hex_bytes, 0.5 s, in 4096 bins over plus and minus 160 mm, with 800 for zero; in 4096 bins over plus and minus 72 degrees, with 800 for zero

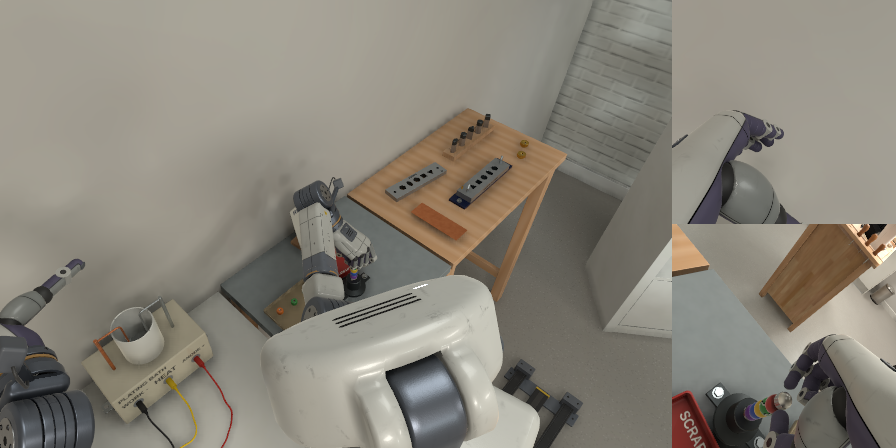R 48 985 798, 0 100 0, 91 0 -42, 12, tips 17 28 107, 17 66 108, 7 44 74, -10 40 66, -21 39 60. L -386 477 387, 3 3 100, 99 16 -3, 96, tips 15 12 123, 21 -106 124, 4 -106 125, -13 -107 122, -28 -104 102. Base. Camera 1098, 0 73 69, 100 0 0

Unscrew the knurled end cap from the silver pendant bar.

800800800800800800F3F80384480180E7C2800800800800800800800800800800800800800800800800000800800800800800800800800800800800800800800800800800800
